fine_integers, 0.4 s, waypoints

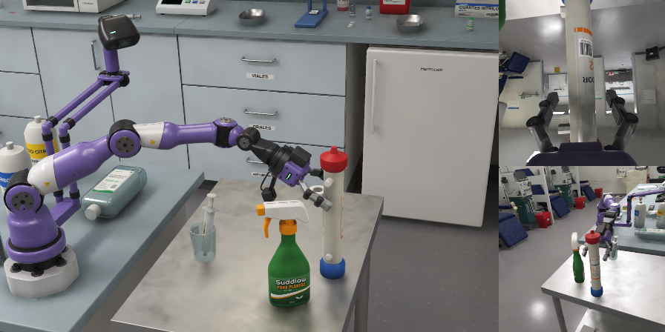R 596 176 183, 87 -5 -50, 6 100 0, 74. Camera 833 -993 846, -30 84 -44, 95 31 -4
59632,17608,18296,615,20899,-362,7427

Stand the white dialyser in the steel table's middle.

59610,17634,18362,618,20985,-311,3425
